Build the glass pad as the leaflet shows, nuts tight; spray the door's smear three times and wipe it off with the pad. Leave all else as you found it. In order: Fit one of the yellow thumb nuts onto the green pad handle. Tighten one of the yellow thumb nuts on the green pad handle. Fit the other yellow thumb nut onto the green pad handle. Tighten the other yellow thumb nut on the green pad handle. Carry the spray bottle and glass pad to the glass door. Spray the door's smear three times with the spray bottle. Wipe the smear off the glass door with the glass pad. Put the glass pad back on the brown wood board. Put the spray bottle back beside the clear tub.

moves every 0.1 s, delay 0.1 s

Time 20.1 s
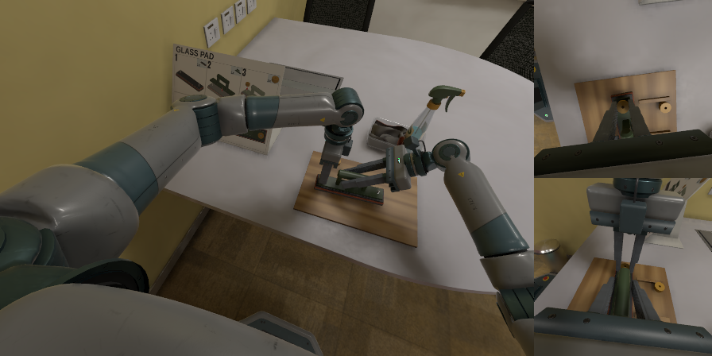C553 R560650364423561522530504595040e620621265 L546655368500600500533500594025e462588358 E522553

hold
hold
hold
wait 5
R499500500500500500460 L499500499500513499500
L499500499500527499500
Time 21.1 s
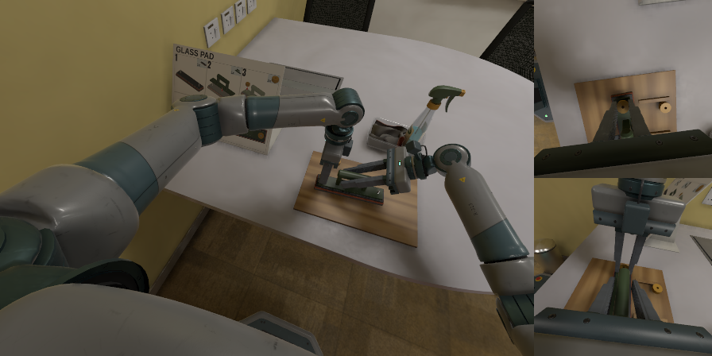C553 R560650364423558525530500595040e620623263 L546655368500600500533500594025e462588358 E522553

L499500499499547499500
R499499499 L499500499499562500500
L499500499499573500500
L499500499500578500500
L499500499500580499500
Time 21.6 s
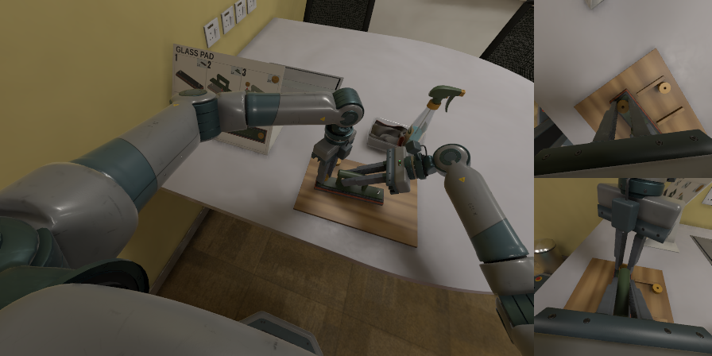C553 R559650364423558525530500595024e620623263 L546655368500600500579500561025e462585359 E522553

L499500498499581499500
L499500498499581500500
L499500498499581500500
L498500499499581500500
L498500499499581500500
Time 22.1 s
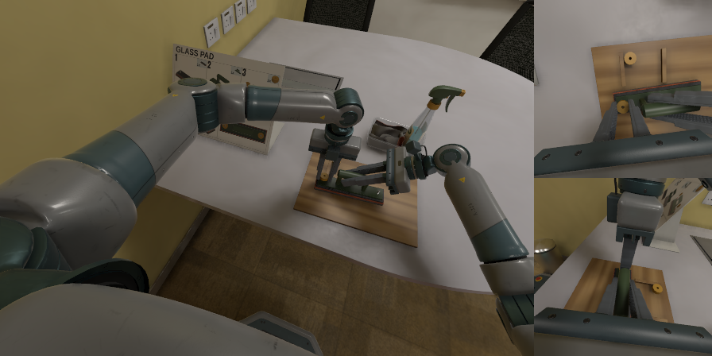C553 R559650364423558524530500595024e620623263 L546655368500600500592500460025e462580360 E522553

L498500499500581500500
L498500499500580500500
L498500499500580500500
L498500499500580501500
L498500500500580501500
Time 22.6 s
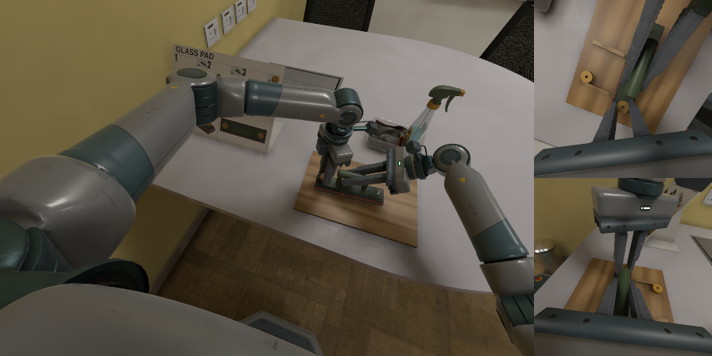C553 R559650364423558524530500595024e620623263 L546655368501600500509500400025e462575361 E522553

L498500500500580501500
L498500500500580500500
L498500500501581500500
L498500500501581500500
L498500501501581500500
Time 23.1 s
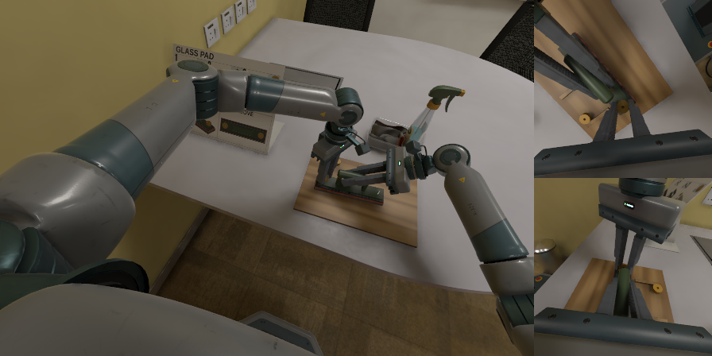C553 R559650364423558525530500595024e620623263 L546655368500600499417500444025e462572362 E522553

L498500501501580500500
L498500501501580500500
L499500500501580499500
L499500500501580499500
L499500500500579499500
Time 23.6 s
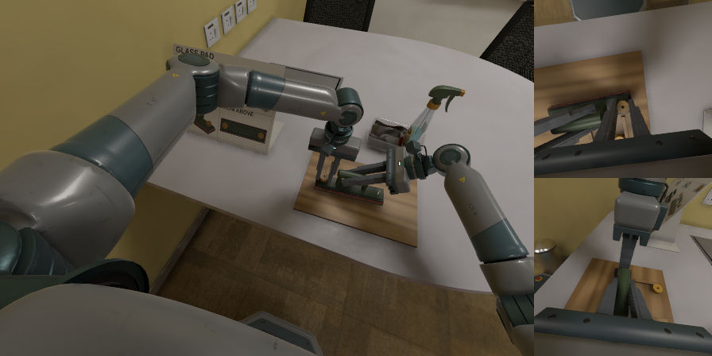C553 R559650364423558524530500595024e620623263 L546655368500600499411500546025e463569363 E522553

L499500500500561500500
L499500500501538500500
hold
hold
hold
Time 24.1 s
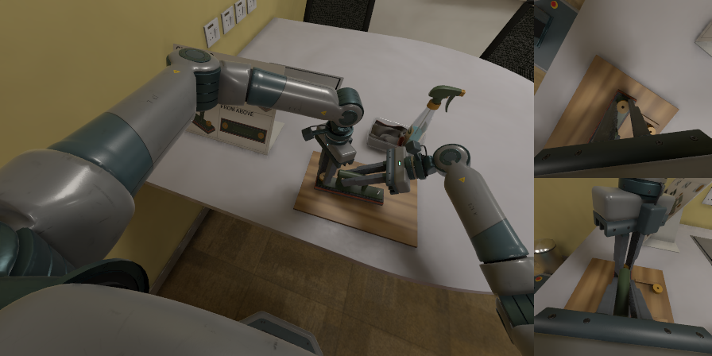C553 R559650364423558524530500595024e620623263 L546655368500600500465500594025e464567363 E522553

hold
L500500500500487499510
L500500500500473500508
L500499499500453500500
L500498499500437500500
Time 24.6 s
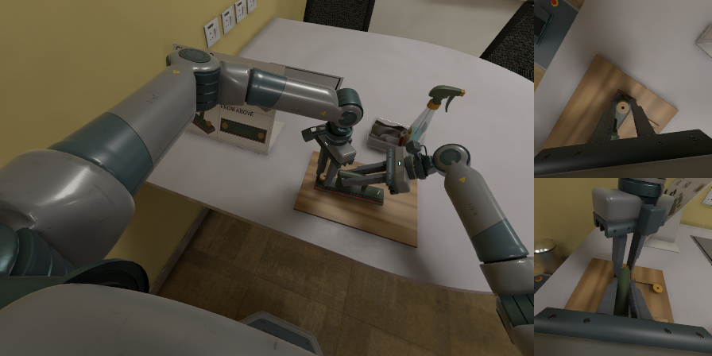C553 R559650364423558524530500595024e620623263 L546655368500600500458500591035e463567363 E522553

L499498498500427500500
L499499499500422500500
L500499499500421500500
L500499499500420500500e501505499
L499499499500419501500
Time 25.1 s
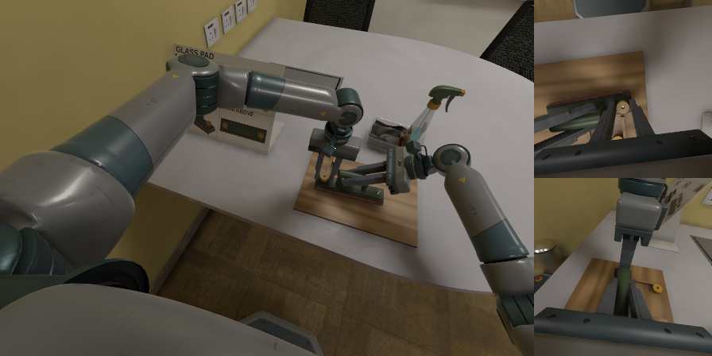C553 R559650364423558525530500595024e620623263 L546655368500600499402500522033e463570362 E522553

L499499499500419501500
L499499499500419501500
L500499499500420500500
L500499500501420500500
L499499500501420500500
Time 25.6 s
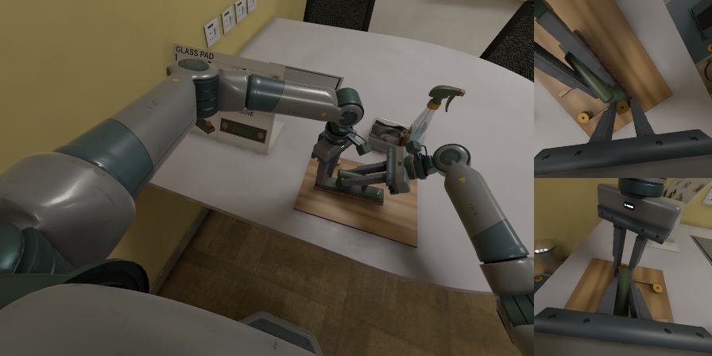C553 R559650364423558525530500595024e620623263 L546655368500600499434499425033e463572362 E522553

L499499499500419501500
L499499499500419501500
L499499500500419501500
L499499499501420500500
L499499499501420500500
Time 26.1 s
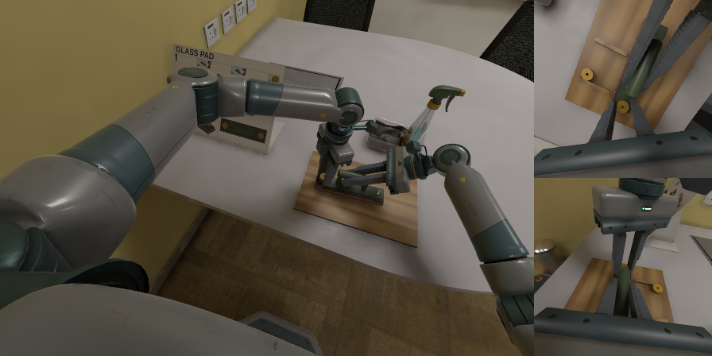C553 R559650364423558524530500595024e620623263 L546655368500600499534499406033e462576361 E522553

L499499499501420500500
L500498500500419500500
L500499499500419501500
L499499499500419501500
L499499499500420501500
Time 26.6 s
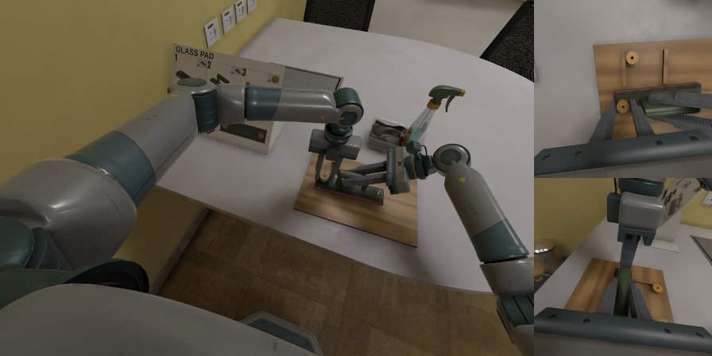C553 R559650364423558525530500595024e620623263 L546655368500600499599500485033e461581360 E522553

L499499499500420501500
L500499500500420501500
L499499499500421501500
L500499499501439500500
L499499499501462500500
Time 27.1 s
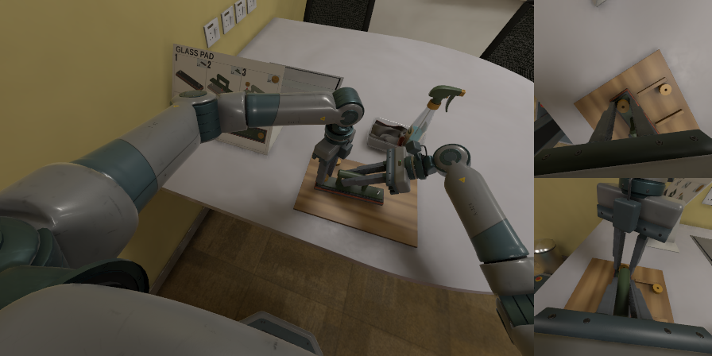C553 R559650364423558525530500595024e620623263 L546655368500600499561501579033e462587358 E522553

hold
hold
L499499499500498500500
hold
hold
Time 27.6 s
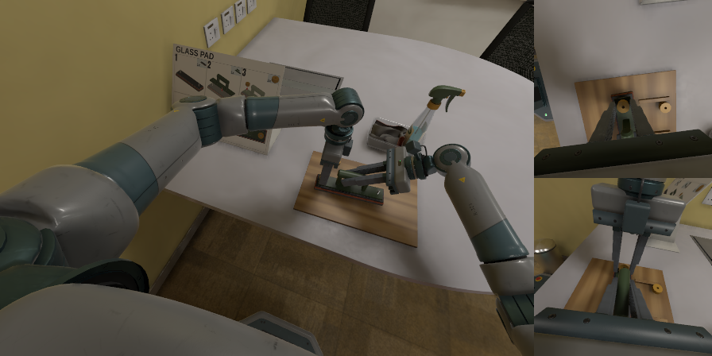C553 R559650364423558524530500595024e620623263 L546655368500600500532500595033e461589357 E522553

L499499499500513500467
L499499499500527500500
L500499499500547500500
L500499499500562500500
L500499499500573499500
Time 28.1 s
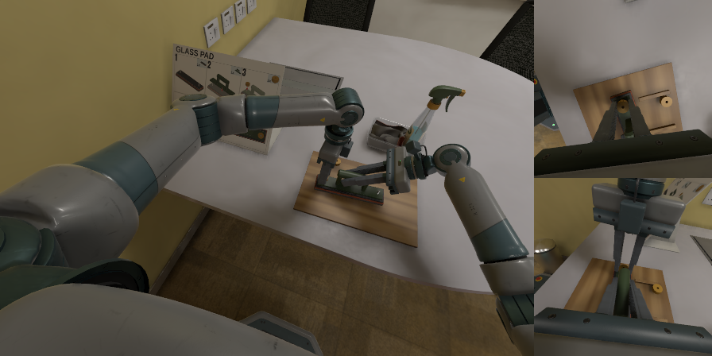C553 R559650364423558524530500595024e620623263 L546655368500600500552500586026e461587358 E522553

L499499500500578499500
L499499500500580499500
L499499500500580499500
L499499500500580499500
L499499500500580499500
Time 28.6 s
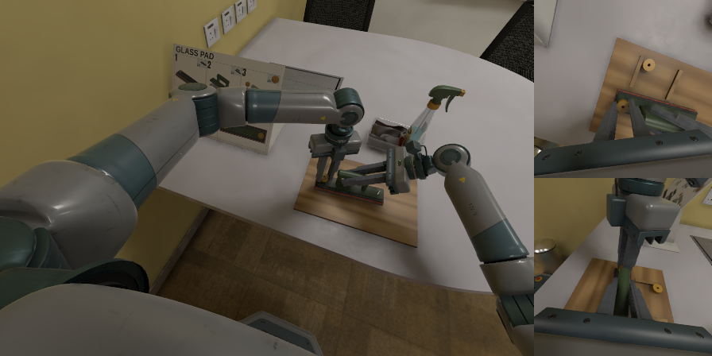C553 R559650364423558525530500595024e620623263 L546655368500600500600500502025e462582360 E522553

L500499500500580499500
L500499499500581499500
L500499499500581499500
L500499499499581499500
L500499499499580499500
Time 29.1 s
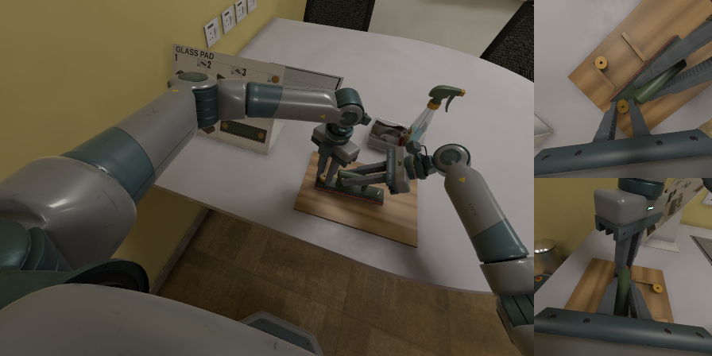C553 R559650364423558525530500595024e620623263 L546655368500600500550500414025e462577361 E522553

L499499499499580499500
L499499499499580499500
L499499499499581499500
L499499499499581500500
L499499499500581499500
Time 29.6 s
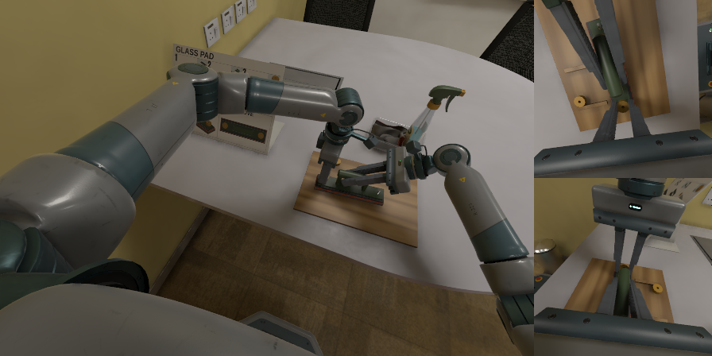C553 R559650364423558524530500595024e620623263 L546655368500600500449500414025e462573362 E522553

L499499499500581499500
L499499499500580500500
L499499499500580500500
L499499499500580500500
L499499499500581500500
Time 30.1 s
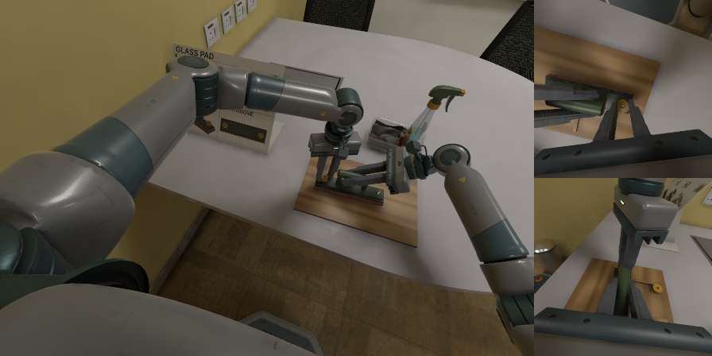C553 R559650364423558524530500595024e620623263 L546655368500600500400500504025e463570362 E522553

L499499499500581500500
L499499499500579500500
L499499499500561500500
L499499499500538500500
hold
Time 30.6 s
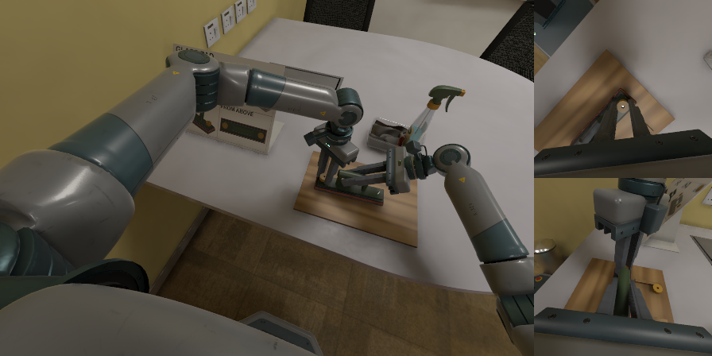C553 R559650364423558524530500595024e620623263 L546655368500600500452501588025e463567363 E522553

hold
hold
hold
L499499499500488500510
L499499499500473500508e503499500
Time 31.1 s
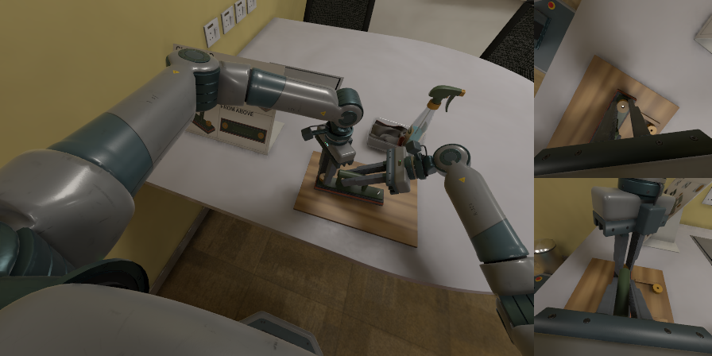C553 R559650364423558524530500595024e620623263 L546655368500600500466500594025e463567363 E522553

L499499499500453501500
L499499500500438501500
L500499499500427501500
L500499499500422500500
L500499499500420500500
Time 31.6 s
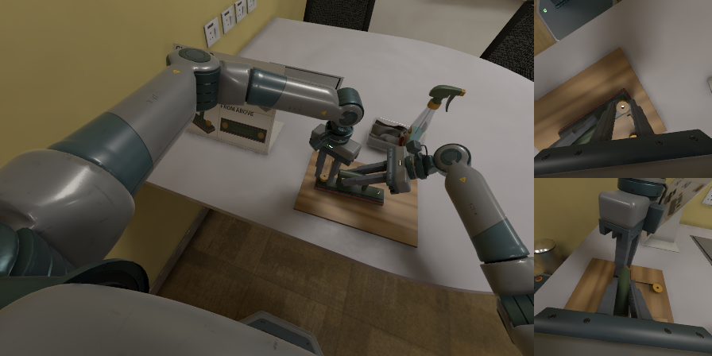C553 R560650364423558525530500595024e620622263 L546655368500600500420500560033e464567363 E522553

L499500499500420500500
L499499500500420500500
L500499500500420500500
L499499500500420501500
L499499499500419501500
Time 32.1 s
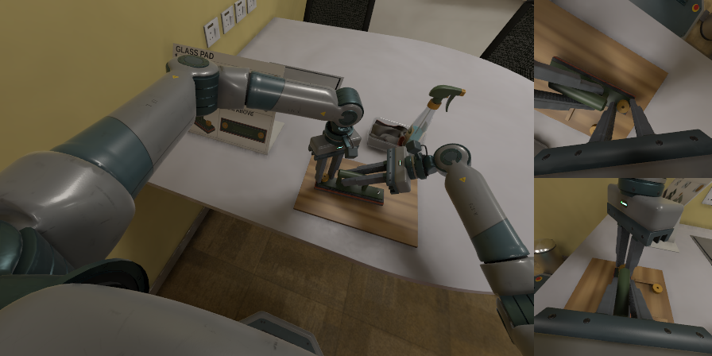C553 R559650364423558524530500595024e620622263 L546655368500600499409500459033e463570362 E522553

L499499499500419501500
L499499499501419501500
L499499499501420500500
L499499499501420500500
L499499499500420500500
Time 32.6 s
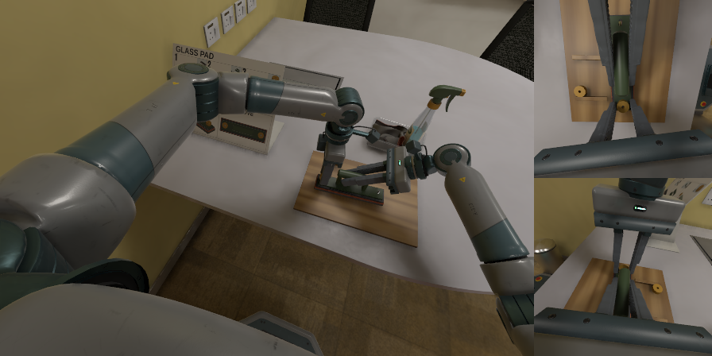C553 R559650364423558524530500595024e620622263 L546655368500600499492499400033e462574362 E522553

L499499500500419500500
L499500499500419501500
L499499500500419501500
L500499499500420501500
L500499499500420501500
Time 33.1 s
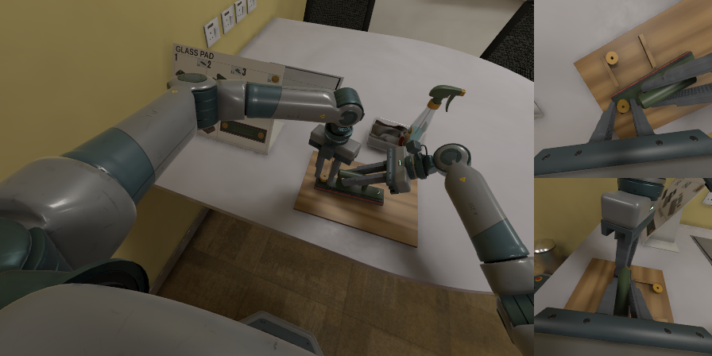C553 R559650364423558525530500595024e620622263 L546655368500600499584500445033e462578361 E522553

L499499499501420501500
L499499500501419501500
L500499499501419501500
L500499499500419500500
L500499499500421500500
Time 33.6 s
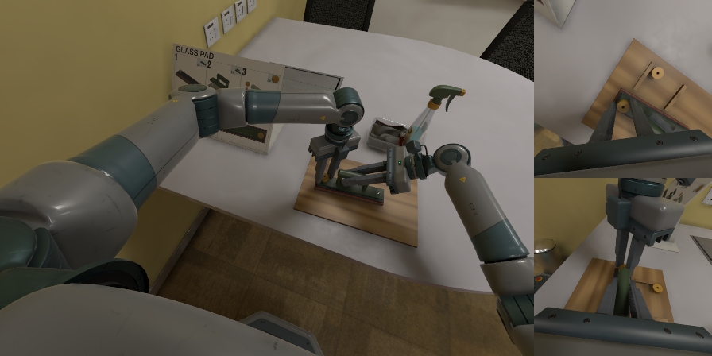C553 R559650364423558525530500595024e620622263 L546655368500600499588500547033e462584359 E522553

L499499499500439500500
L499499499500462501500
hold
hold
hold
